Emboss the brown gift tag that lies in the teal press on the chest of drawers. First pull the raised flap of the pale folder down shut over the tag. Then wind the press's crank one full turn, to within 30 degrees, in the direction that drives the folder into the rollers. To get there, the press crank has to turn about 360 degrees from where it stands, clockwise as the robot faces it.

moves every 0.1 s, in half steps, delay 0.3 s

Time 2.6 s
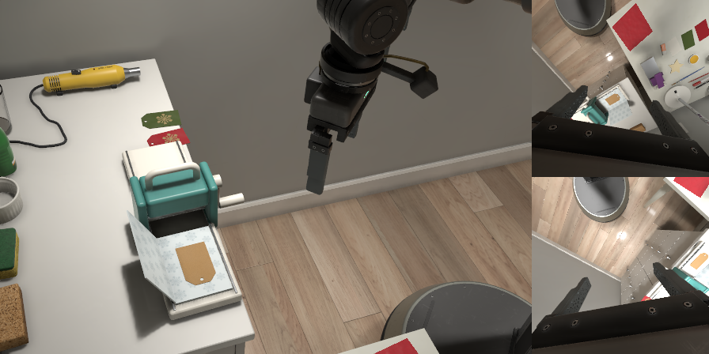C546 R565647480500600500456500410110e619557517 L530635389500600500456500410110e581556353

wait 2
L497500497500504502500
L492502494503508503500
L487504489506514507500
L481506482506520509500
L476508479507524513500
L471510474508528515500
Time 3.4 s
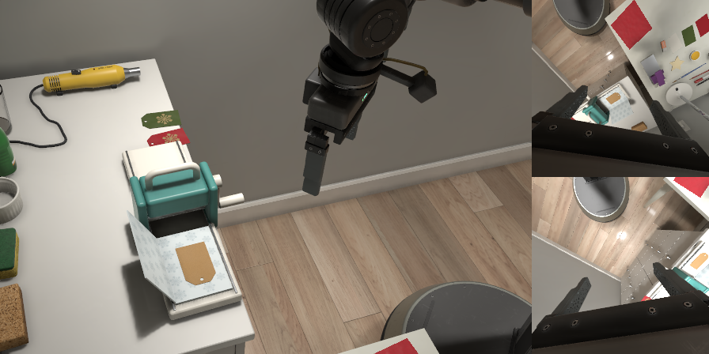C546 R565647481500600500456500410110e619557517 L529635389498600501452500412110e582557352

L469514473509534518500
L464516470507538521500e509546446
L461520468506542525500
L456524465505544528500
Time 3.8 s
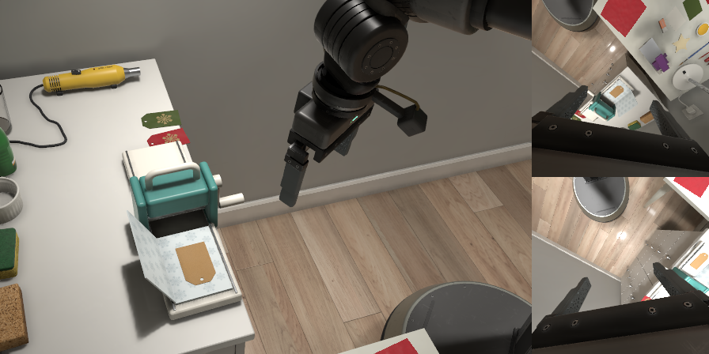C546 R565647480500600500456500410110e619557517 L523637384490599508436500423110e583561345

L454528466503548530500
L453532470500548533500e506572449
L452536473497548536500e504580452
L451540477493550539500e502582458
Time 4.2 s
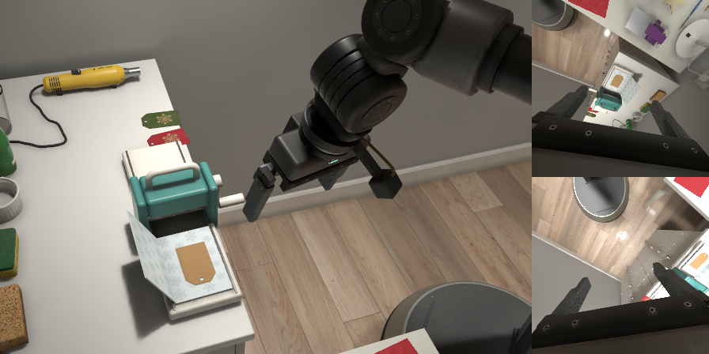C546 R565647480500600500456500410110e619557517 L514642376476595518416489447110e585572334

L450542481489550540500e499588463
L450546488485548541500e498592467
L449548494481546540500e492594477
L451548502479544540500e492594483
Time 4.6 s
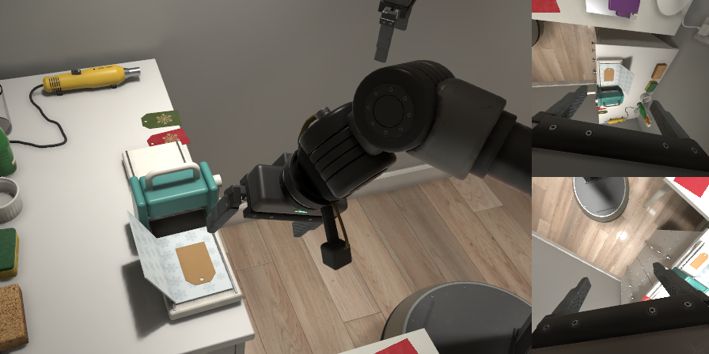C546 R565647480500600500456500410110e619557517 L504650371460587528409465480110e587588324

L451550510477542539500e487596491
L453548520474540537500e484590500
L457548525474538535500e483588504
L458546531473536533500e482580511
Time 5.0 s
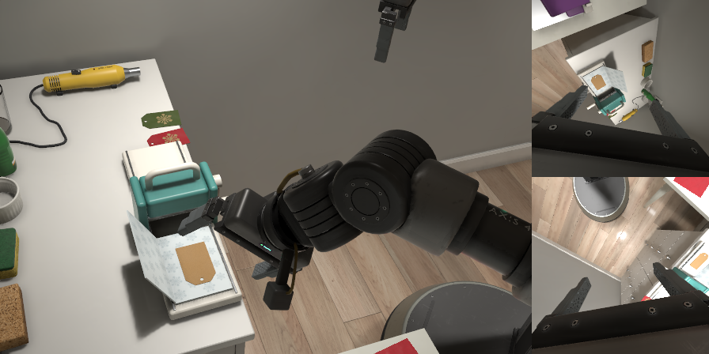C546 R565647480500600500456500410110e619558517 L494660370446578532422439516110e585607319

L460538539473532533500e480576517
L465536540472530530500e477566522
L469534541471526526500e479562524
L471526542475524525500e480554526
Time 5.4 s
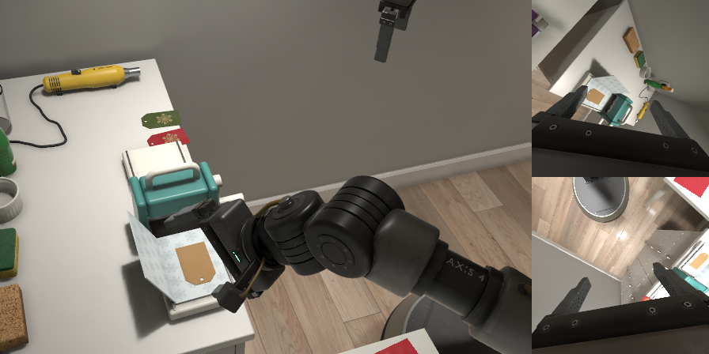C546 R565647480500600500456500410110e619557517 L484671376437569535448429547110e581626320

L476524543477522522500
L479518538478518518500
L484516535481516515500
L489512530484512512500
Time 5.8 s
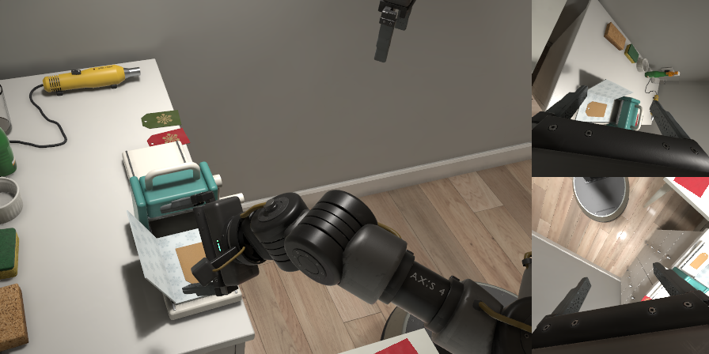C546 R565647480500600500456500410110e619557517 L477677384431564535473433569110e577640325

L491508523490510509500
L494504516493506506500
L498502509
L501500504499502502500
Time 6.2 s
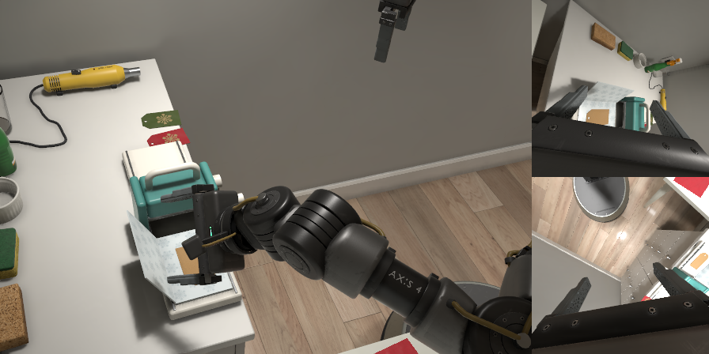C546 R565647480500600500456500410110e619557517 L474681392428561534487441580110e573646330

hold
hold
L484510504490500492479
L469522510478500485460
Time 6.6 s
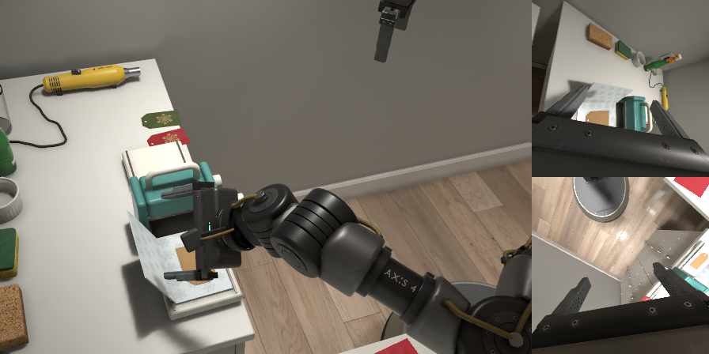C546 R565647480500600500456500410110e619557517 L473681393428560534491443581110e572648331

L459526518470502481460
L459526518469502481460
R500500502 L459524516469502481465
L460524514468502479500
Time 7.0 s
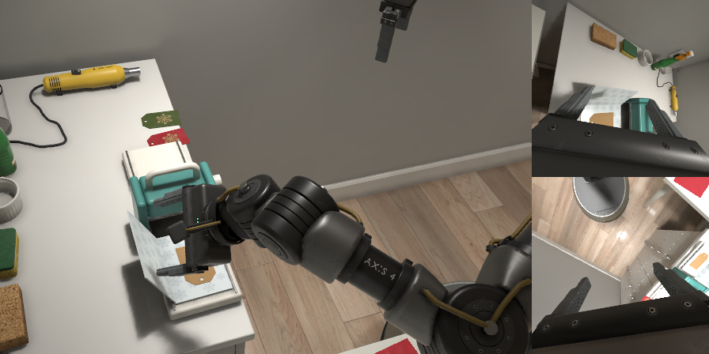C546 R565647480500600500456500410110e619557517 L469684394432568528488452587089e567650337

L461524516468502479500
L461524516468502479500
L460526514468500479500
L462528512471500482500
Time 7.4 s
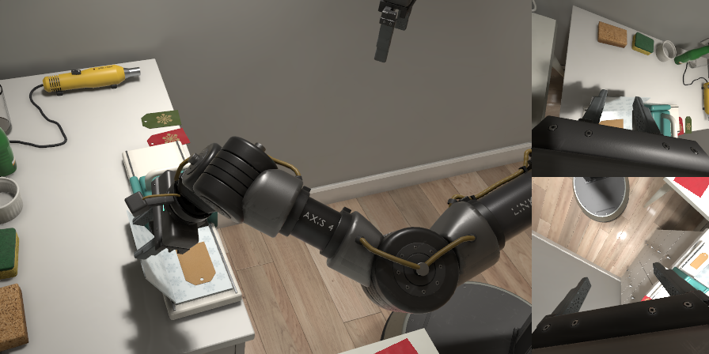C546 R565647480500600500456500410110e619557517 L460690397444582512484475595046e552647356

L471534507481500490500
L481542505
L492546502
L507540504500500500500
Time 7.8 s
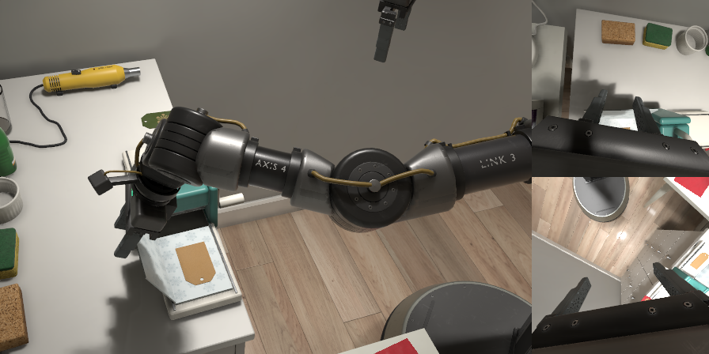C546 R565647481500600500456500410110e619557517 L452695401456590495484498599046e540638379

L528518514500500500500
L548498521
L563490521500498500500
L569498522500496500500
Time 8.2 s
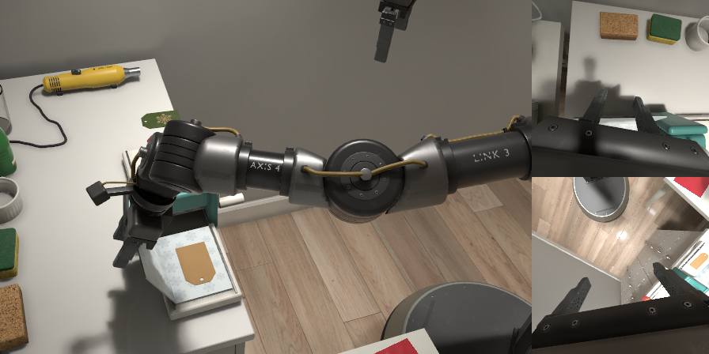C546 R565647480500600500456500410110e619557517 L452704402457590493484500599046e540640385

L567504521500494500500
L565512521500494500500e510512475
L563522521500494500500e507496471
L563532520500494500500e506492474
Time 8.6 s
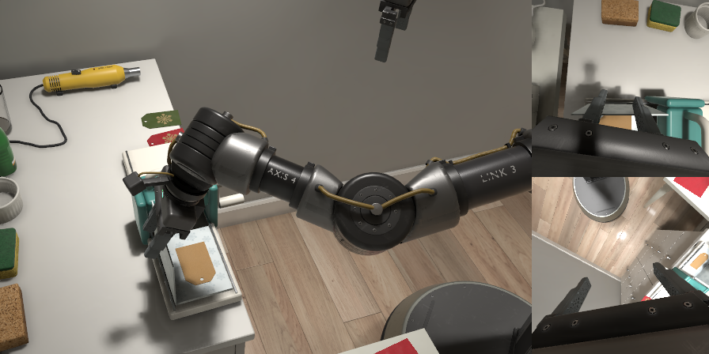C546 R565647480500600500456500410110e619557517 L465702406456590492482500598046e543646377

L558542517500494500500e505496480
L548550513500492500500e503500489
L537556509e501500498
L526554506500494498500e500498500
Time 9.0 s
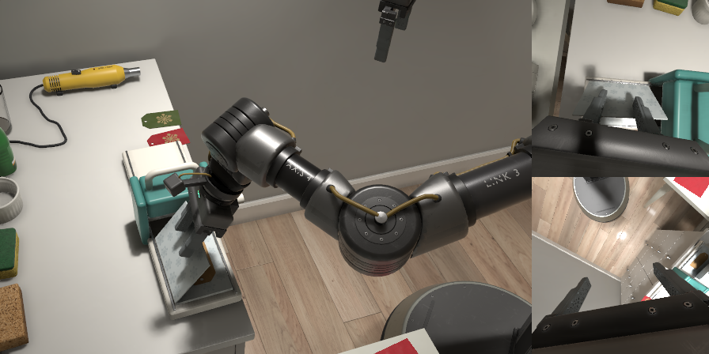C546 R565647480500600500456500410110e619557517 L478708411456589490477500597046e545648371

L516546504e499498502
L509536504500498500500
L504518501
hold
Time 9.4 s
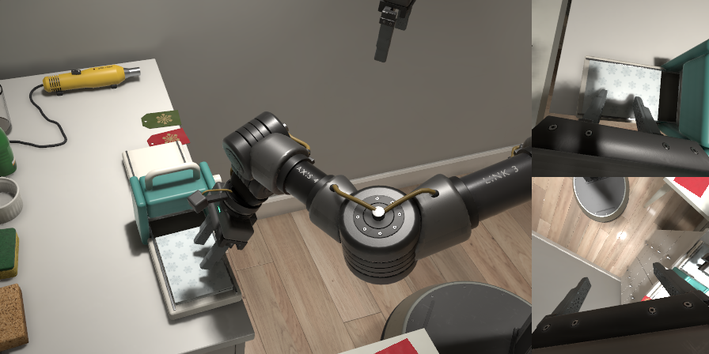C546 R565647480500600500456500410110e619557517 L485719413457589488473500596046e546648370

hold
L500500500
L507492502
L518478508500498502500e494480501
L537466524500496502500e486464512
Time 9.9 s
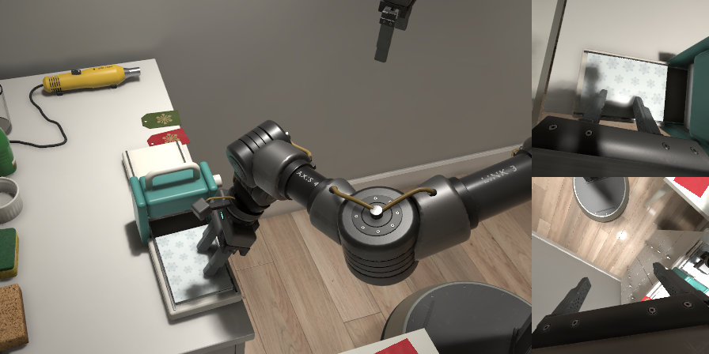C546 R565647480500600500456500410110e619557517 L486723413456589487472500596046e546648370

L555464546499496502500e479456530
L563472565499496502500e474456554
L563486579499496502500e470450578
R500500502 L551498590499494502500e470450602
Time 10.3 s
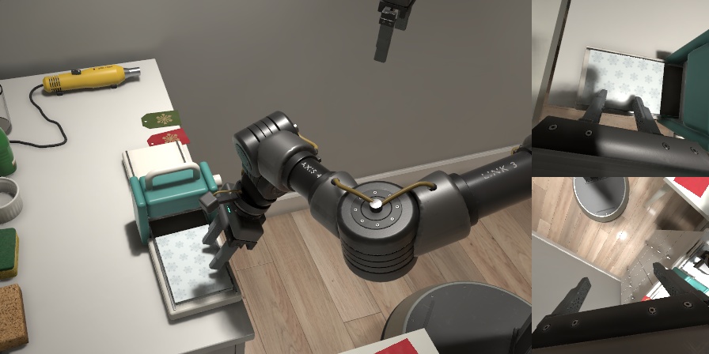C546 R565647480500600500456500410110e619557517 L489719415456589487471499596046e544645370

L534504597498494500500e476454619
L516508597498496500500e485458623
L496512594499496502500e495462621
L487512580499496502500e504474608
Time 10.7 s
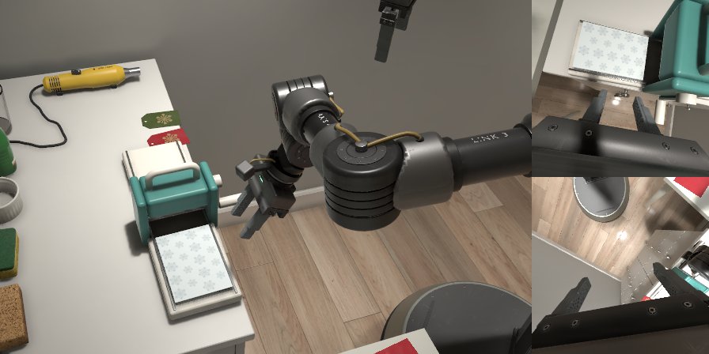C546 R565647480500600500456500410110e619557517 L502716431454588485468499595046e539635385

L484508560e506484575
L488506536
hold
hold
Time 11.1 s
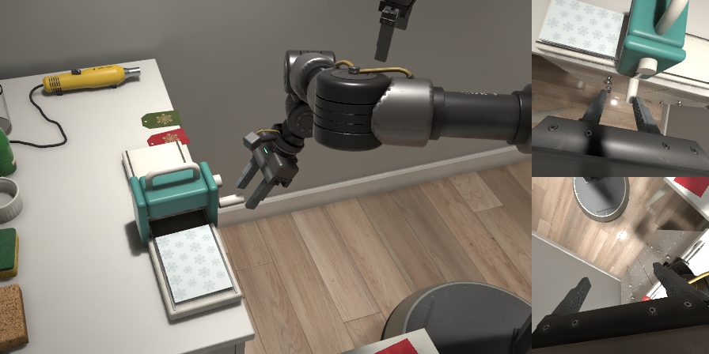C546 R565647481500600500456500410110e619557517 L502718450453587482465500594046e537627411

hold
hold
L493512498
L484528494500500500497
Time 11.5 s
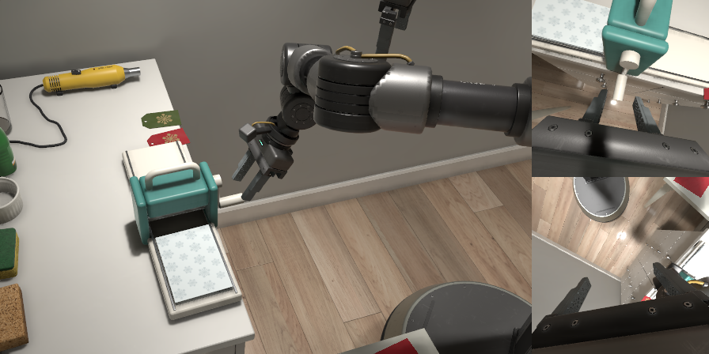C546 R565647480500600500456500410110e619557517 L501719455453587482465500594046e538627416

L479538491
L479538491
L482534492500500500497
L484526496500500502497
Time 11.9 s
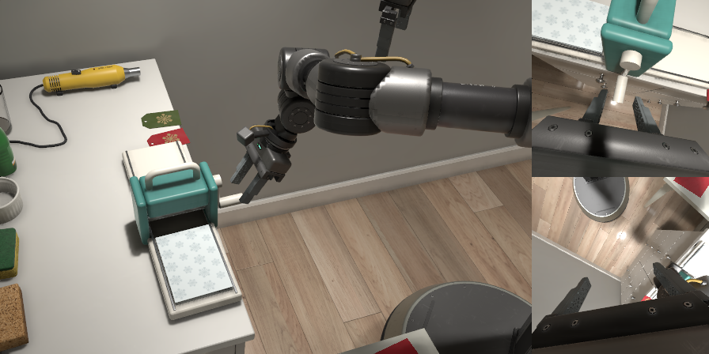C546 R565647481500600500456500410110e619557517 L499722454454587482465500594046e538629416

L491516498500500502497
L498506499500500500497
L500500500502500500497
L502498500500500500497
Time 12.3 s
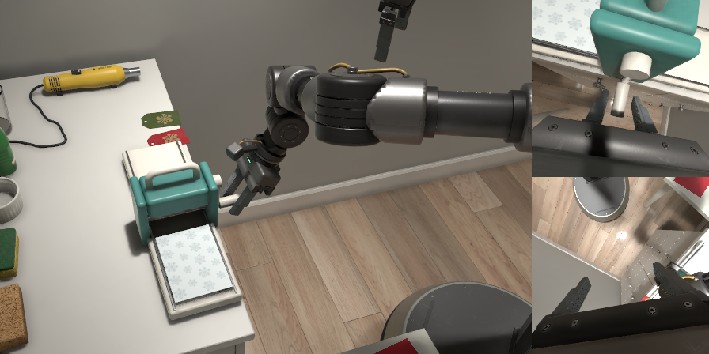C546 R565647481500600500456500410110e619557517 L495729452453587482464500593040e539634416

L500498500500500500497
L500498502500500500497
L500500500500500500497
L500500500500500500497
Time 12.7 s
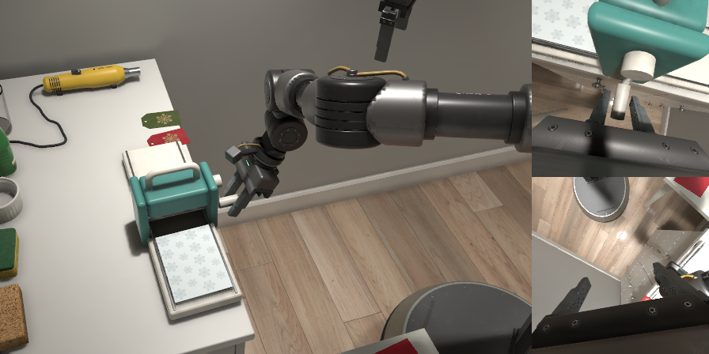C546 R565647481500600500456500410110e619557517 L495730452453587482464500593034e539634416

L501500498500500500497
L504500491500500500497
L508500482500500500497
L513498468500500500497
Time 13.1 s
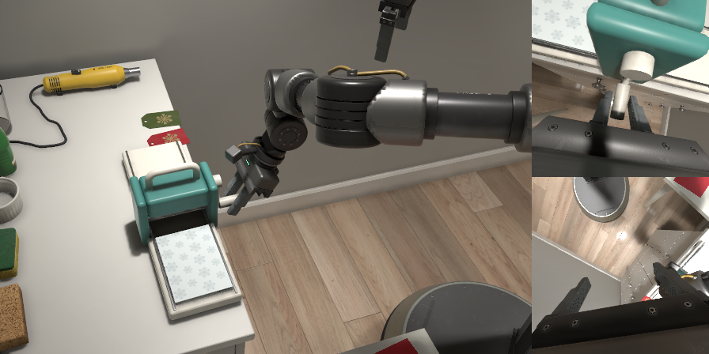C546 R565647481500600500456500410110e619557517 L495730452453587482465500593028e539634416

L517494459
L518486454500500500497
L518476454
L515466459500500500497
